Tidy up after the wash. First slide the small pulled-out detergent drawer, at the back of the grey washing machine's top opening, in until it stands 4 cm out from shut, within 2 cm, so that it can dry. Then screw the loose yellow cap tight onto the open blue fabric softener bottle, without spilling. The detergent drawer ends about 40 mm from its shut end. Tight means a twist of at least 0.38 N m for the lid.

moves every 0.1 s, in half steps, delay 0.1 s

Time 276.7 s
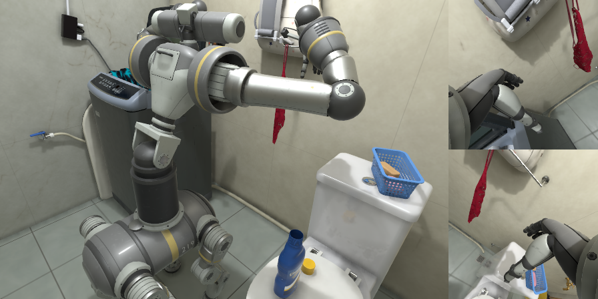C529 R577553487500600500570500571081t513490603i518589604m503590605r489590602l476588586e574551403 L492550583500600500430500429081t513510603i518411604m503410605r489410602l476412586e408540593

hold
L489502505t500497501i500503501m500504500r500504500l500503501
L473508514t500493501i500507501m500507500r500507500l500505503
L449514525502500499500t500490501i500510501m500510500r500510500l500507504
L423522536503500498500t500489500i500511500m500511500r500511500l500506503
L401528546502500496500t500489500i500510500m500511500r500511500l500506503
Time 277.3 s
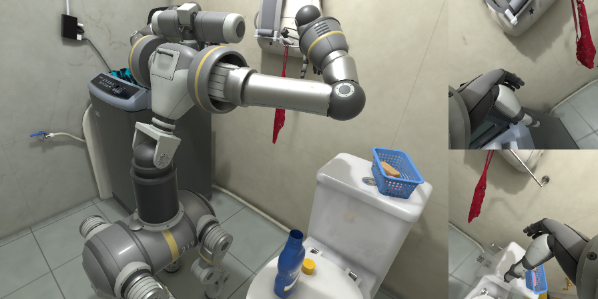C529 R577553487500600500570500571081t513490603i518589604m503590605r489590602l476588586e574551403 L484553588500600501430501429070t513502605i518420606m503419605r490418602l476418589e400542591

L389530551502500496500t500495500i500502500m500502500r500506500l500506502
L384532554503500498500t501477498i500512499m500507499r500505500l500507502
L383532555503500498500t500497500i500502500m500502500r500501500l500504501e398522395
L381532556503500498500t500492500i500504500m500504500r500502500l500502500e415522396
L382534558503500498500t499508500i500498500l500501500e434520402
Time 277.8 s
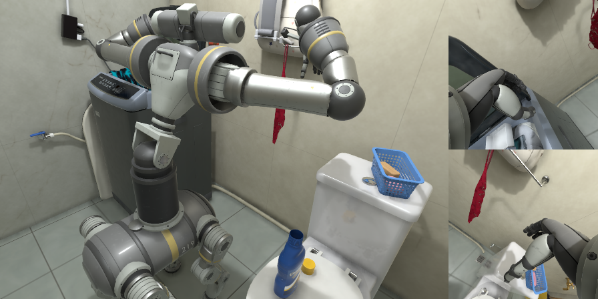C529 R577553487500600500570500571081t513490603i518589604m503590605r489590602l476588586e574551403 L453561602504600503430505429043t513486604i518431605m503428605r490428602l477427592e368549567

L383534555503500498500i500499500e451518413
L386534556503500498500e465516427
L384532557505500497500e474518440
L380532555e482518452
L382534554503500498500e489516466
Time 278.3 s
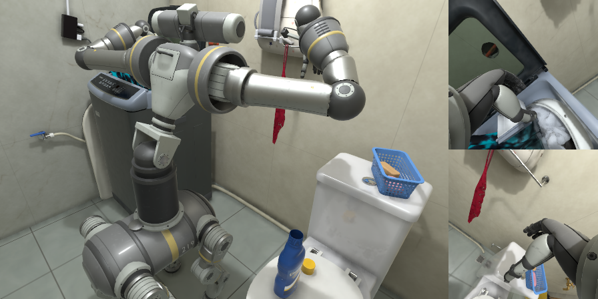C529 R577553487500600500570500571081t513490603i518589604m503590605r489590602l476588586e574551403 L421570619507600507430510429050t512492604i518430605m503429605r490429602l477427592e355555545

L386536556503500498500e495518482
L390544555503500498500e498518494
L392558551503500498500e502518503
L412574545e504520507
L439588534e506522508
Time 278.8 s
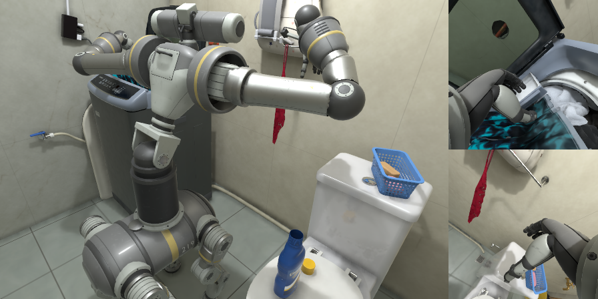C529 R577553487500600500570500571081t513490603i518589604m503590605r489590602l476588586e573551403 L390584633510599509430514429050t512492604i518430605m503429605r490429602l477427592e353560540

L460596523
L474598515
L491584518
L507558524
L518532526
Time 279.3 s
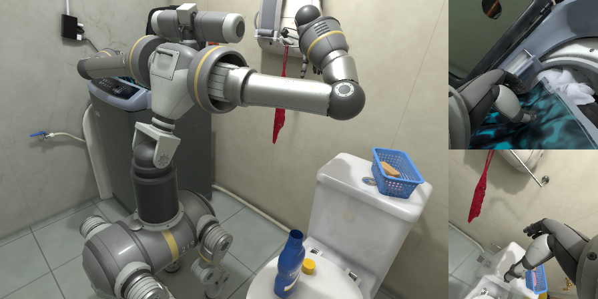C529 R577553487500600500570500571081t513490603i518589604m503590605r489590602l476588586e574551403 L382608640510599509430513430050t512492604i518430605m503429605r490429602l477427592e355565543

L522514526502500499500
L525502526
L527500525
L526500524
L525500526
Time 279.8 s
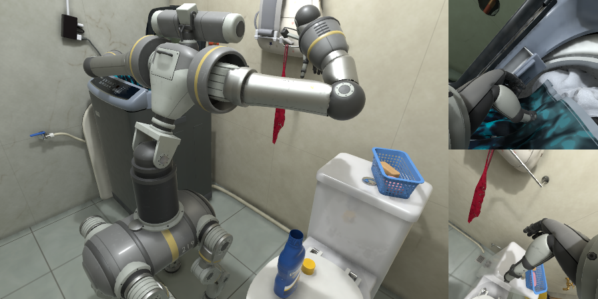C529 R577553487500600500570500571081t513490603i518589604m503590605r489590602l476588586e574551403 L389611647510599510430514430049t512492604i518430605m503430605r490429602l477427592e358565551

L525500526
L523500523m500498500
L516500516
L507500507
Lm500497500
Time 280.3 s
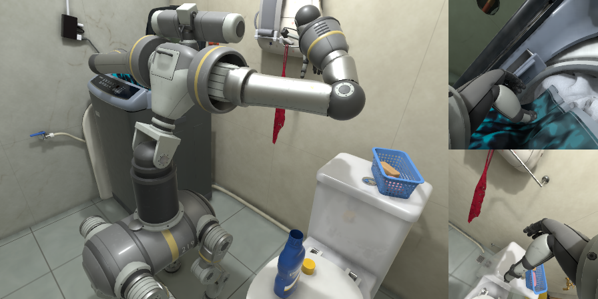C529 R577553487500600500570500571081t513490603i518589604m503590605r489590602l476588586e574551403 L394611653510599510430514430049t512492604i518430605m504430605r490429602l477427592e362563557

hold
hold
R502504496500504500500t500503501i500497501m500496500r500496500l500497501 L499490496e497506492
R507512488500510500500t500505501i500495501m500495500r500495500l500497502 L499472491e494502487
R515522475500518500500m500495500r500495500 L495448482m500500501e489500481
R521532464500528500500t500505500i500495500m500495500r500495500 L493426471m500501500
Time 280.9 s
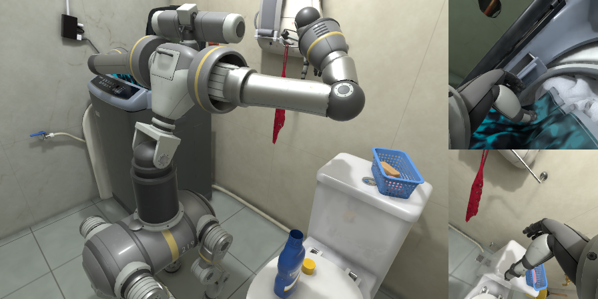C529 R578555485500600500574500567080t513493604i518585605m503586605r490586602l476585587e573551402 L394607651510599510430514430051t512492604i518430605m503428605r490429602l477427592e361563556

R524540457500536500500t500502500i500499500m500499500r500496500l500498501 L507418461498500501500t500504500i500496500m500498500r500497500l501499500
R528546452500540500500t500516502i500492501m500496500l500497502 L528422452497500502500t500507500i500493500m500494500r500493500l500493498
R532550447500542500500t500502500i500499500m500498500l500499500 L559434441494500502500t500510500i500490500m500490500r500490500l500491497e486494473
R532550447500544500500t500510501i500495501m500497500l500498501 L587448429489500502500t500511500i500489500m500489500r500489500l499490496e490490482
R532550447500544500500t501518499i500491500m500494500 L604458422489500502500t501512500i500491500m500489500r500491500l500491496e496486493
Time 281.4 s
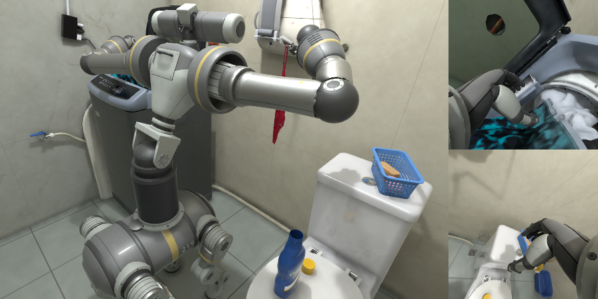C529 R586567472500600500593500536065t513503605i518579606m503581605r490581602l477582589e562546388 L403586638509599507430511429066t512500604i518421606m503421606r490421602l477420590e357561548

R532550447500542500500t500495499i500502499m500499500 L611464422489502502500t501509499i500492499m500491500r500493500e501486504
R532550447500542500500m500501500 L611466422488504501500r500494500l500496498e505488514
R530550448499544498500i500507499 L611470422490504500500e512488525
R528550449499544498500 L613480421490506500500e515488533
R527548450500544500500 L618488418489512498500e523486545
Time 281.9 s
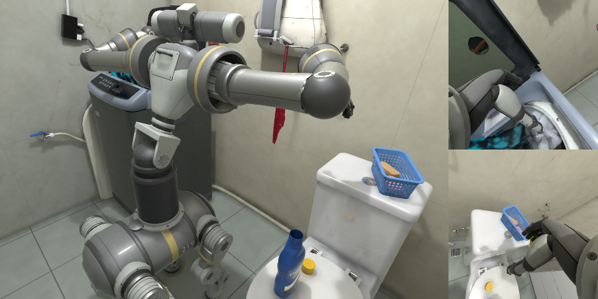C529 R594581457500600500600500495068t513499605i518580605m503580605r490581602l476581589e553541380 L433577615506600497428503430081t513511603i518411604m503410606r489410602l477412586e357557550

R521548449500544500500 L615494417491516497500e528486551
R515550451500544500500 L615504420491518497500e536488560
R511548452500542500500 L616512421492520496500
R506548452500542500500 L615518420491524494500
R500548454500544500500 L614522418491526494500
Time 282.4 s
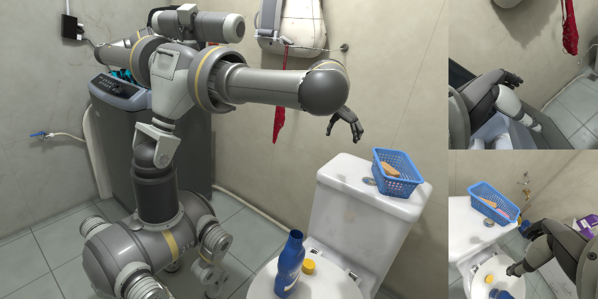C529 R599596442500600500587500451070t513498604i518580605m503580605r490581602l476581589e551539379 L468578590508599487416500446081t513511603i518411604m503410606r489410602l476412586e369552569

R494548456500544500500 L615524420492526496500
R490548456500542500500 L614526423492524496500
R485546457500542500500 L615524420492524496500e610484577
R479546459500544500500 L614524418492526496500e626484569
R475548459498544501500 L613524421492526496500
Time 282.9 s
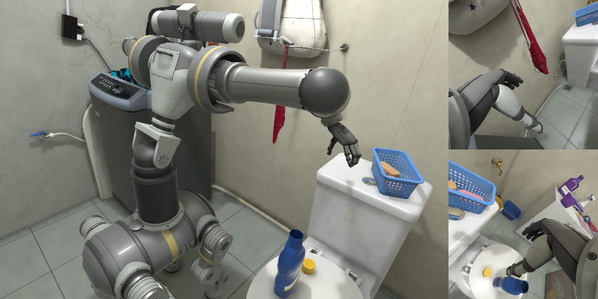C529 R596608431500600501563500422070t513498604i518580605m503580605r490581602l476581589e551539380 L497584569507597478406499465081t513511603i518411604m503410606r489410602l476412586e391549587

R470546460498544501500 L611532422488524496500
R467546462500544500500 L611536422485522496500
R463546463500542500500e498508497 L607548423482520495500e630526518
R455546463500542500500 L601562424478516496500e622538505
R454544464500544500500 L593576427472512495500e606560493
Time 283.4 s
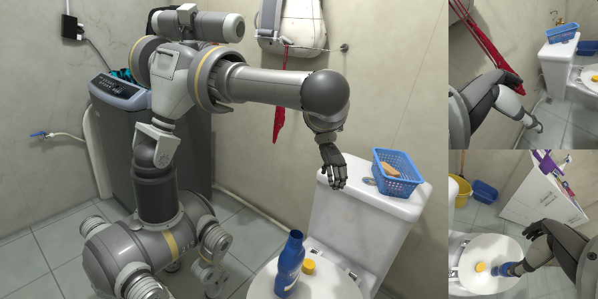C529 R585622419500600500522500402070t513498604i518580605m503580605r490581602l476581589e552540380 L530597544504592462401499488081t513511603i518411604m503410606r489410602l476412586e436554597

R454544464500544500500 L584586431468508495500e591576484
R455544463500544500500 L574600438462502494500e572590478
R455546463500544500500 L564614442458498495500e555600467
R454546464500542500500 L553620450455496494500e541606460
R454544464501542502500 L540622456457492493500e526608453
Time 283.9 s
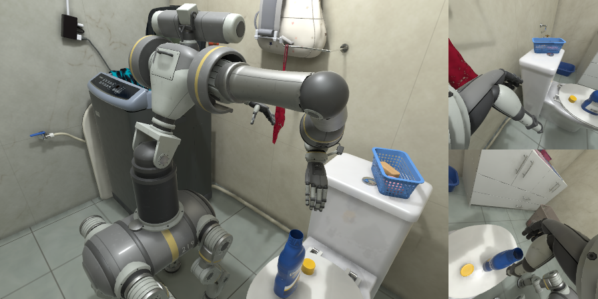C529 R574634410501600500484500401070t513498604i518580605m503580605r490581602l476581589e552540379 L548621527505575434400499491081t513511603i518411604m503410606r489410602l476412586e453573592

R458540466501540502500 L531616464459490494500
R463536470500536500500 L527598472465490495500
R472528476500528500500 L524592474468490495500
R482520484500518500500 L523596473467490494500
R489512491500510500500 L523598470466492492500
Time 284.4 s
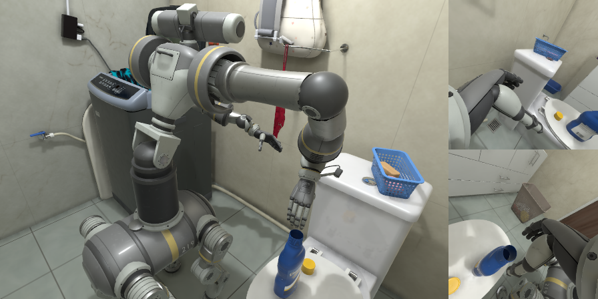C529 R563644401500600500452500412070t513498604i518580605m503580605r490581602l476581589e551541379 L558652516516543411402499482081t513511603i518411604m503410606r489410602l476412586e455613566

L522596468468492492500
L518580473474492494500
L511556481482494495500
L506530491491496497500
L501512497
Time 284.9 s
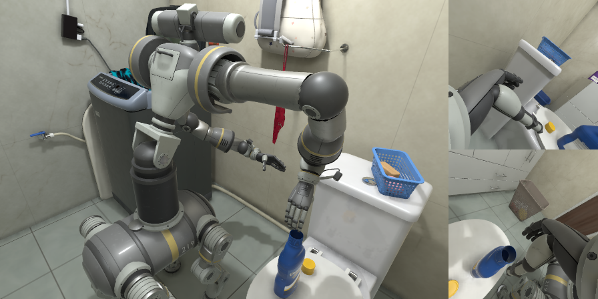C529 R563645401500600500450500413070t513498604i518580605m503580605r490581602l476581589e551541379 L562669509522521405403500477081t513511603i518411604m503410606r489410602l476412586e461625540

hold
hold
R500502500t500501500i500499500l500499500 L501502502
R498514497t500505500i500495500m500496500r500496500l500497501
R496530493t500507501i500496501m500498500r500495500l500497501
R494546492t501522500i500488501m500493500
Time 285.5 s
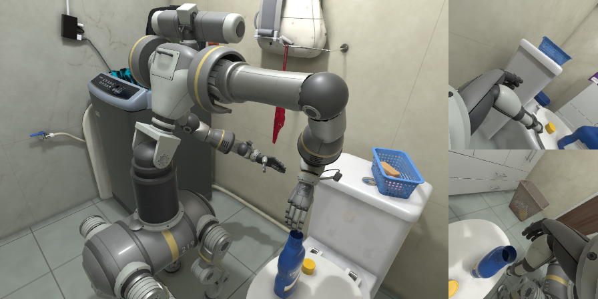C529 R562647401500600500450500413065t513501604i518578605m503578605r490579602l477577591e553542380 L562669509523521405403500477081t513511603i518411604m503410606r489410602l476412586e462625540

R496554493498500501500t500502500i500497500m500498500r500499500l499500500
R495552496t500501499i500498499m500495500r500497500l500498500
R499548498t499498499i500499499m500495500r500495500l500496500
R499540498t500503500i500496500l500497500
R500530500t500504500i500495500m500495500r500495500l499500499
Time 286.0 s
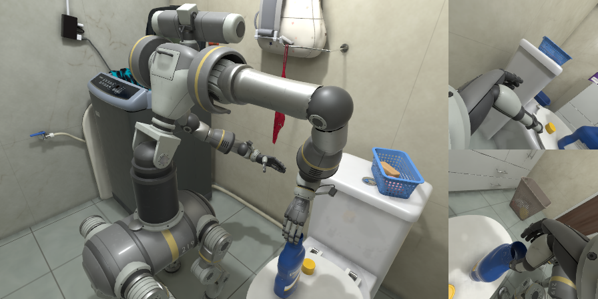C529 R561659399500600499450499413052t513508604i518572605m503573605r490574602l478571593e558550384 L562669509523521405403500477081t513511603i518411604m503410606r489410602l476412586e461625540

R500516500t500499500i500495500m500495500r500495500l499502498
R499506498t500499500i500495500m500495500r500495500l499503498
Ri500495500m500495500r500495500l500507498
Ri500495500m500495500r500495500l500506499
R500500500t500501500i500495500m500495500r500495500
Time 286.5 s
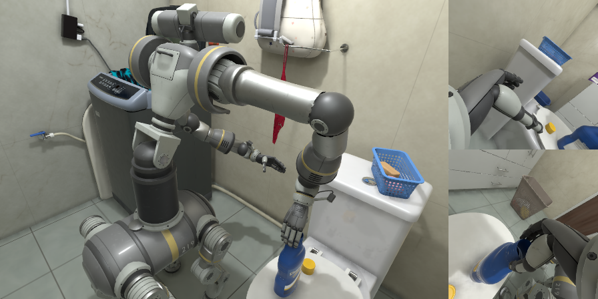C529 R561664399500600500450500413046t512506604i518564605m504565605r490567602l477572592e560553386 L562669509523521405403500477081t513511603i518411604m503410606r489410602l476412586e461625540

Rt500501500i500495500m500495500r500495500
Ri500495500m500495500r500495500
Ri500495500m500495500r500495500
Rt500502500i500495500m500495500r500495500
Ri500495500m500495500r500495500
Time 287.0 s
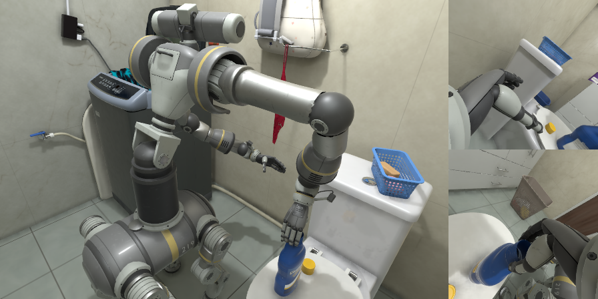C529 R561664400500600500450500413040t512504604i518557605m504558605r490559602l477575591e560553386 L562669509523521405403500477081t513511603i518411604m503410606r489410602l476412586e461625540

Ri500495500m500499500r500495500
Rt500503500i500497500r500495500
Rt501523498i500492497m500495498r500494500l500498501
R500498500t503541492i499483493m500490496l500497501
R500488500t505552483i499477489m500486494
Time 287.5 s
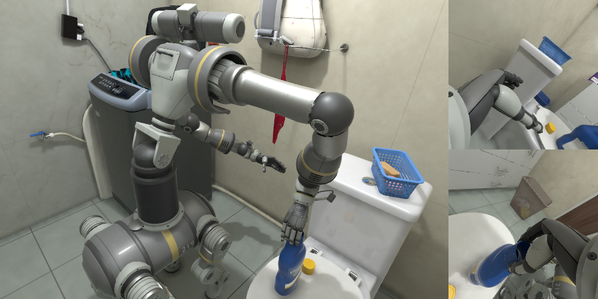C529 R561664399500600500450499413037t513504604i518553605m503555605r490551602l477575592e560552386 L562669509523521405403500477081t513511603i518411604m503410606r489410602l476412586e461625540

R500474500i499476488
R499452503500498500500t504549481i499471486m501481492r501492497
R499434513502494499500
R500422536502486499500t502547481m503480491
R501430562500476500500e489486491
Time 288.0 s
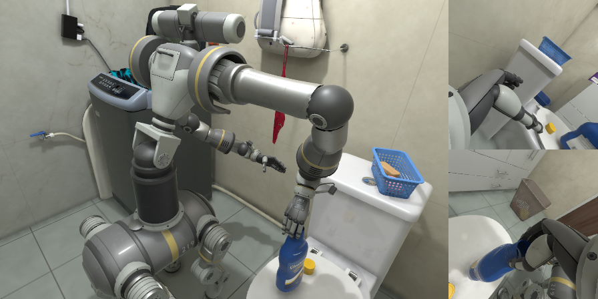C529 R561653402500600500453500412033t516509605i518554606m501555606r490548602l477572592e556545382 L562669509523521405403500477081t513511603i518411604m503410606r489410602l476412586e461625540

R502454585500466500500e510520508
R501474598500460500500t499548481m497481491
R500484604500458500500
R502486603502458499500
R501486601503460501500
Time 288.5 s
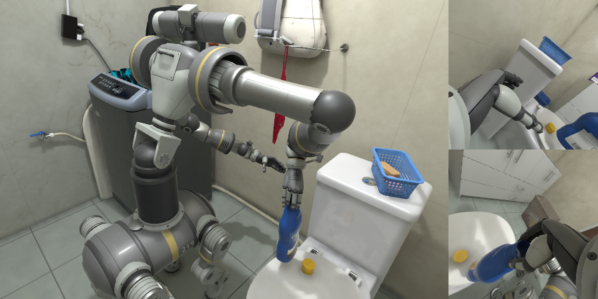C529 R562645424500600499483499402033t515508605i518553606m504555606r490548602l477572592e562553387 L562669509523521405403500477081t513511603i518411604m503410606r489410602l476412586e461626541

R501486601501460502500
R501486601500458500500
R502484603502460499500e534552579
R502484603502462499500e533544584
R502486600502466499500e528538587
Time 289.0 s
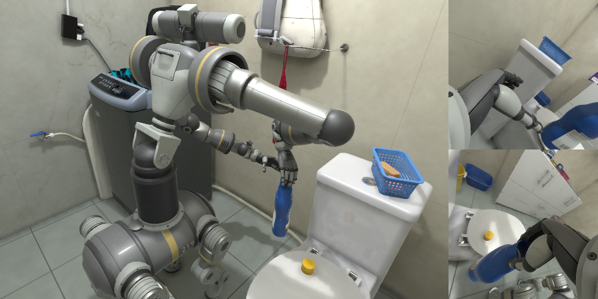C529 R563642452499600499522500402033t515508605i518553606m502554606r490548602l477572593e573570406 L562669509523521405403500477081t513511603i518411604m503410606r489410602l476412586e461626540

R504490594501476502500t499549481e525524587
R505490586501484502500e525504587
R508492579502490499500e524490585
R509494574e519484581
R509494566501498502500e514478575
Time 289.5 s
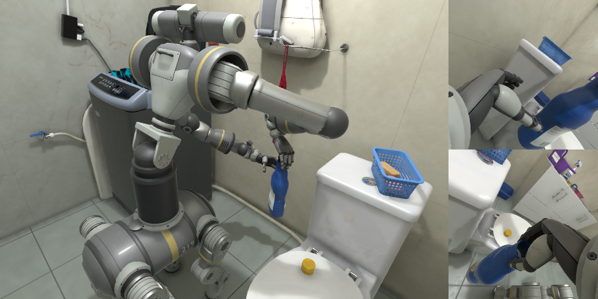C529 R564641477500600500542500409033t513508605i518552606m502555606r490548602l477572592e580575430 L562669509523521405403500477081t513511603i518411604m503410606r489410602l476412586e461626540

R507494560e510474568
R506494544e506478552
R503494529e502486532
R502492513e501492516
Re501496504
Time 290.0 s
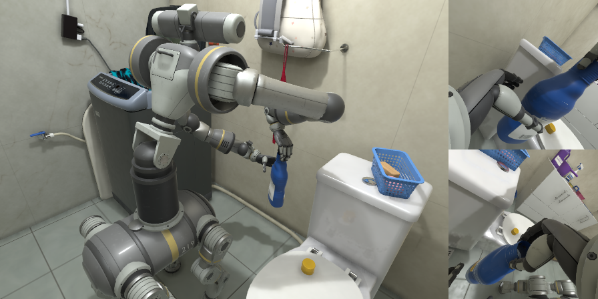C529 R567641492500600500543500410033t513508605i518552606m502555606r490548602l477572592e583570446 L562669509523521405403500477081t513511603i518411604m503410606r489410602l476412586e461625540

hold
hold
hold
hold
R499494506503496501500t500549481m502480490r501494498e498492508
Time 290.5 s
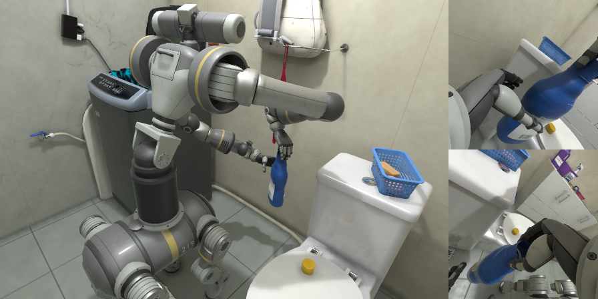C529 R567641492500600500543500410033t513508605i518552606m502555606r490548602l477572592e583570447 L562669509523521405403500477081t513511603i518411604m503410606r489410602l476412586e461626540

R500494514502492499500e501486519
R499494527500488500500e502482535
R497494538501486502500e500478546 Lt500498500i500505501m500502499r500502500l500501501
R494492545503488501500e497474553 Lt500495501i500508501m500505499r500505500l500503502
R491490544e494476555 Lt500495501i500508501m500505500
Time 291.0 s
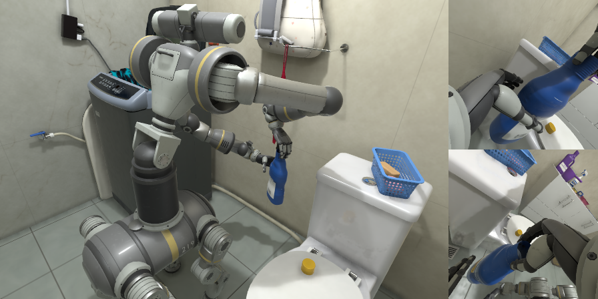C529 R566641499500600500551500414033t510508604i518552606m505555607r490550603l477572592e583565457 L562670509523521405403500477081t513509603i518414605m503411605r490411602l477413586e461626540

R491494537500498500500e493488543 Lt499493501i500506500m500506500r500504500l500503502
R495494525e495498528 Lt500493500i500505500m500506500r500504500l500503502
R497492509t505549481i498474487m499480490r501492497e498498511 Lt500494500i500505500m500505500r500504500l500504502
R498492504e498496501 Lt500495500i500501500m500506500r500504500l500504502
Re499498498 Lt500494500i500499500m500506500r500504500l500504502
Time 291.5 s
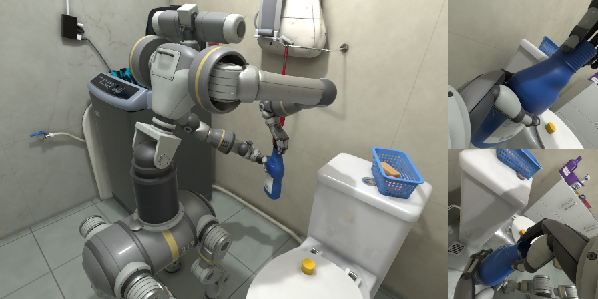C529 R565641506500600500553500415033t509508604i518552606m505555607r490550603l477572592e582564464 L562669509523521405403500477067t513500604i518423605m503420605r490417602l477418589e461626540

Lt500499500m500505500r500504500l500504502
Lt500499500i500501500m500501500r500505500l500505502
Lt501480499i500511500m500505500r500507500l500505501
Rt506549481 Lt502461493i499521499m500510499
Lt504449485i499528497m500515498
